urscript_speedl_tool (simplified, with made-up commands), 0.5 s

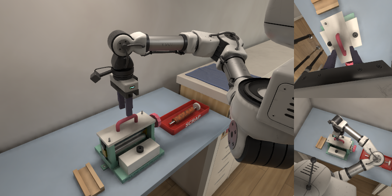R -74 347 526, 1 100 0, -56 0 83, 42. Base. Camera 555, 0 50 87, 100 0 0

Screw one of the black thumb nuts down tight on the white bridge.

speedl(in_tool([0.011, 0.076, 0.025, 0.01, 0.00, 1.68]), a=5)
rq_move(158)
set_base([0.000, 0.000, 0.000])
